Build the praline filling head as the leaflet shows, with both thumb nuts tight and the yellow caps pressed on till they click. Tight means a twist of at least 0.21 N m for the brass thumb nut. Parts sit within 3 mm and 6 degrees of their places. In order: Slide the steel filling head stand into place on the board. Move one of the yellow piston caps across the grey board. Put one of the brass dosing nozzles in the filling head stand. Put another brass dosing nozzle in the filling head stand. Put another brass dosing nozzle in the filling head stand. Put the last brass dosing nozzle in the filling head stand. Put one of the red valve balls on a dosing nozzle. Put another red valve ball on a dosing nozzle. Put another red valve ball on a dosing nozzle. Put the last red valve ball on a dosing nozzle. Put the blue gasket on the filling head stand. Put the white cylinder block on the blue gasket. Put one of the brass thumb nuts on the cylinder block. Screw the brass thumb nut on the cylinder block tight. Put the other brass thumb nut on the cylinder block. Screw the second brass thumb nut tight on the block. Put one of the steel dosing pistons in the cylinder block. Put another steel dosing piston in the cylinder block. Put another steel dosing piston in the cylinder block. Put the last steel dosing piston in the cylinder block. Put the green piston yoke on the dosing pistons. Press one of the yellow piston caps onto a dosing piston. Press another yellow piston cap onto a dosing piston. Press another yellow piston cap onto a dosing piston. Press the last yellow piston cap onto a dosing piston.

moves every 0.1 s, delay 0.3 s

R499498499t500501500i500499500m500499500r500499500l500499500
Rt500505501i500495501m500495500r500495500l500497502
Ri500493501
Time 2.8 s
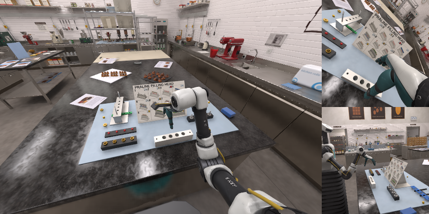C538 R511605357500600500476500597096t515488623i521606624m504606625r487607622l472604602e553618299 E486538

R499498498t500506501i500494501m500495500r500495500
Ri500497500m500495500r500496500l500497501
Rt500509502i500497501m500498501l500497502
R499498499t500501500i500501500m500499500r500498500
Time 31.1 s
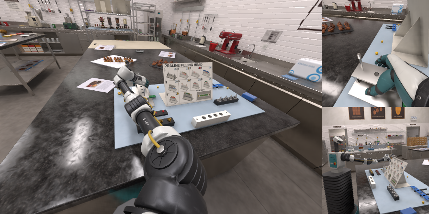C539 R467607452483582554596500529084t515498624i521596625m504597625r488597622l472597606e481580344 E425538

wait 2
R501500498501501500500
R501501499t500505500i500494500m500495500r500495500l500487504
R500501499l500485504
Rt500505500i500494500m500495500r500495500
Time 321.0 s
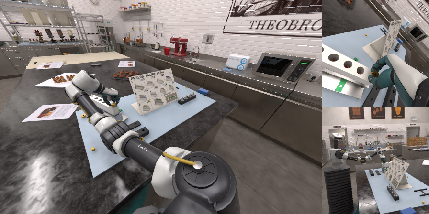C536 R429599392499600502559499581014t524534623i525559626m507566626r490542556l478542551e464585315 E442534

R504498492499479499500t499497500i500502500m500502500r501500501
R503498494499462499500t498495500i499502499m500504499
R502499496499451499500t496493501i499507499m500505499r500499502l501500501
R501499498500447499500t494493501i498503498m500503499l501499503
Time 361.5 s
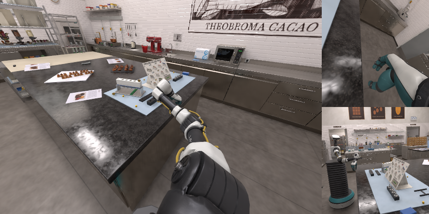C536 R532621422501600500592500539041t515519625i523575625m506575625r490541566l479539559e542592340 E442534

B505506498
B513512495
B522520493
B529528491
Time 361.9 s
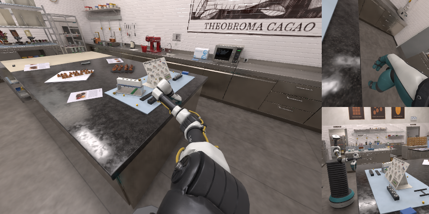C536 R532621422500600500592500539041t515519625i523575625m506575625r490541566l479539559e542592340 E442534

B536535489
B541540486
B546544484
B549546484
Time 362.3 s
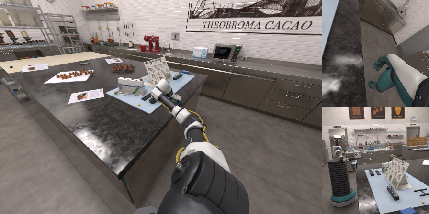C536 R530621420500600500592500539041t515519625i523575625m506575625r490541566l479539559e541592339 E442534

B552548483
B552549483
B551549483
B549547483
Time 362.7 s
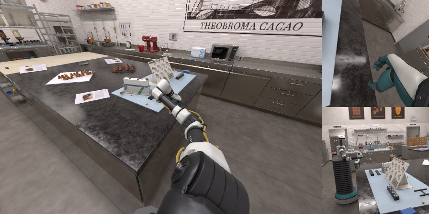C536 R531621421500600500592500539041t515519625i523575625m506575625r490541566l479539559e545592340 E442534

B545543485
B540539487
B535534488
B528526490
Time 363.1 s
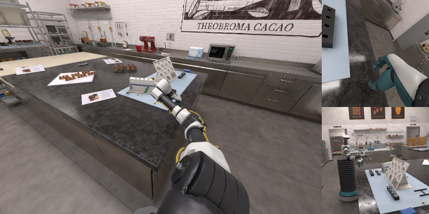C536 R532621421501600500592499539041t515519625i523575625m506575625r490541566l479539559e543592340 E442534

B521519493
B513512496
hold
B502501499
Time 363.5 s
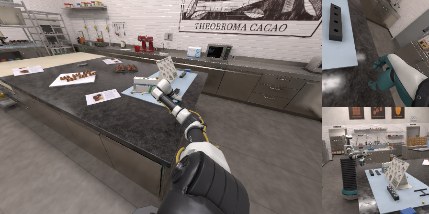C536 R532621421501600500592499539041t515519625i523575625m506575625r490541566l479539559e545592340 E442534

B504500499
B508501498
B512502497
B516504496
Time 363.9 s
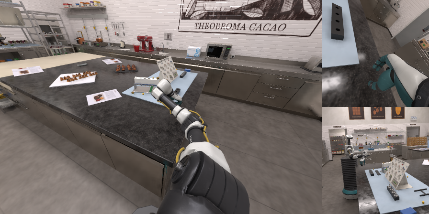C536 R531621421500600500592500539041t515519625i523575625m506575625r490541566l479539559e542592340 E442534

B520504495
B523504494
B526505494
B528506493
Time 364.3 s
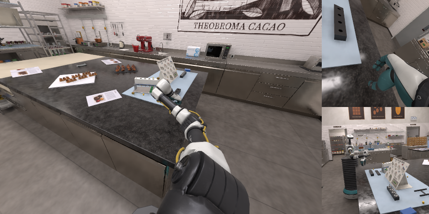C536 R531621421500600500592500539041t515519625i523575625m506575625r490541566l479539559e543592339 E442534

B532506492
B535506491
B538507491
B540507490
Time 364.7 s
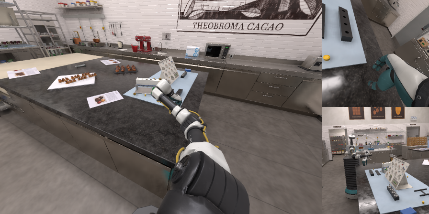C536 R531621421500600500592500539041t515519625i523575625m506575625r490541566l479539559e542592339 E442534

B543508489
B545508488
B547509488
B548509488
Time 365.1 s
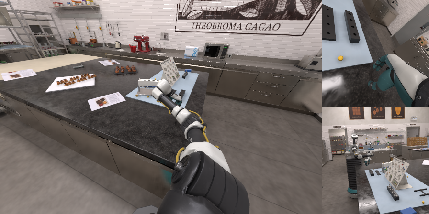C536 R531621421500600500592500539041t515519625i523575625m506575625r490541566l479539559e542592339 E442534

B551510487
B553510487
B554510486
B554509486
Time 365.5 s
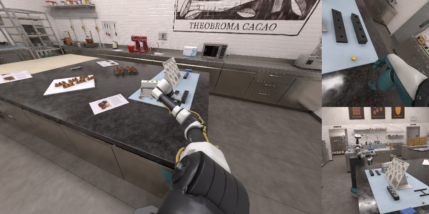C536 R531621421500600500592500539041t515519625i523575625m506575625r490541566l479539559e542592339 E442534

B556510486
B557510486
B558511486
B558510485
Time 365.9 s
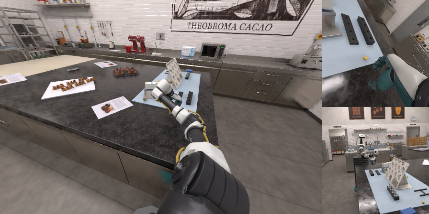C536 R531621421500600500592500539041t515519625i523575625m506575625r490541566l479539559e542592339 E442534

B557511485
B557510485
B557511486
B558510486
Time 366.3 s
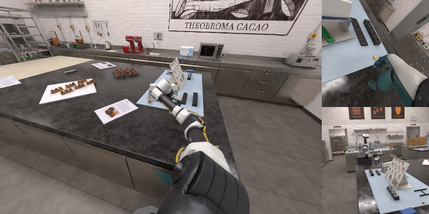C536 R531621421501600500592500539041t515519625i523575625m506575625r490541566l479539559e542592339 E442534

B557510486
B555510486
B553510486
B552509487
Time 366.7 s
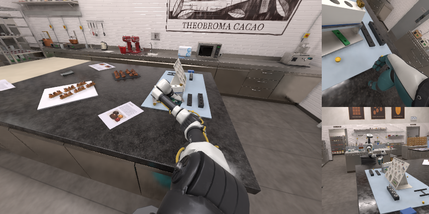C536 R531621421500600500592500539041t515519625i523575625m506575625r490541566l479539559e544592339 E442534

B551509488
B550509488
B547509488
B545508488
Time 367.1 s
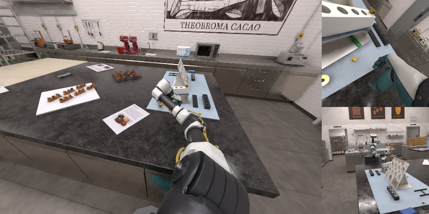C536 R531621421500600500592500539041t515519625i523575625m506575625r490541566l479539559e544592339 E442534

B543508489
B541508490
B538507490
B535506491
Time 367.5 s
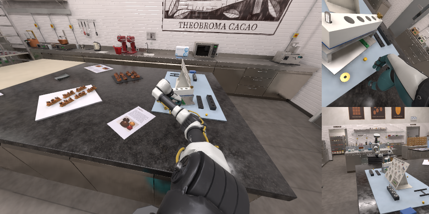C536 R531621421501600500592500539041t515519625i523575625m506575625r490541566l479539559e542592339 E442534

B532506492
B528506493
B526505493
B523504494
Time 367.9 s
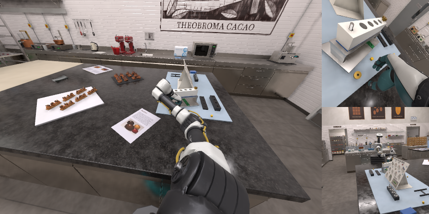C536 R531621421501600500592500539041t515519625i523575625m506575625r490541566l479539559e543592339 E442534

B520504495
B516503496
B513502497
B509501498
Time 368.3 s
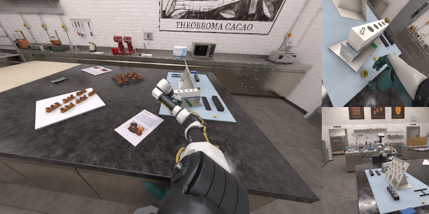C536 R531621421501600500592500539041t515519625i523575625m506575625r490541566l479539559e543592339 E442534

B505501499
hold
hold
hold
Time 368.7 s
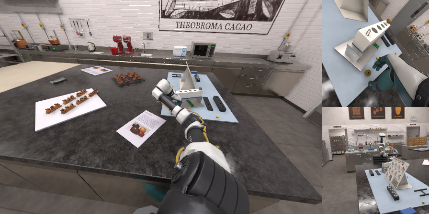C536 R532621421501600500592500539041t515519625i523575625m506575625r490541566l479539559e543592339 E442534

hold
hold
R503506500
R506514502
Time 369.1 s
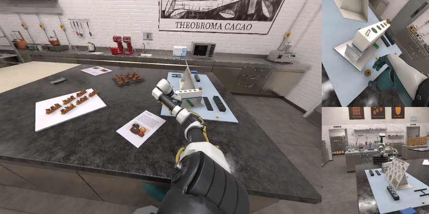C536 R531621421501600500592500539041t515519625i523575625m506575625r490541566l479539559e542592339 E442534

R507518503500499500500
R507516503
R507515503
R507514502
R504512501
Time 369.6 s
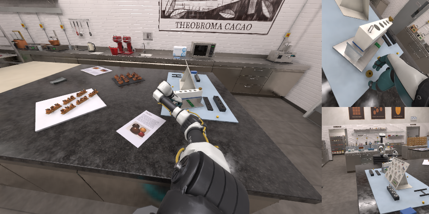C536 R533627422501600499592500539041t515519625i523575625m506575625r490541566l479539559e542593338 E442534

R502509499t500506500i501496500m500495500
R500506498
R500503498501500500500t500506500i500496500m500495500
Rt500505500i500496500m500495500
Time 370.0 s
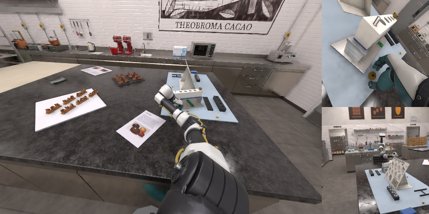C536 R535632424501600499592500539041t515519625i523575625m506575625r490541566l479539559e542595338 E442534

Rt500505499i500496500m500495500
Rt500500499i500496500m500495500
Ri500496501m500499500
Ri500496500
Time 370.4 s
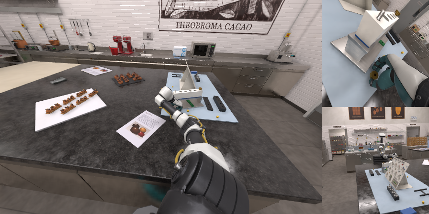C536 R535635424500600500592500540027t515526625i524569625m506567625r490541566l479539559e542596337 E442534

R500498498t500499500i500495500m500501500
Ri500494500
Ri500499500m500499500
Rt501507499i499498499m500496499r500500499
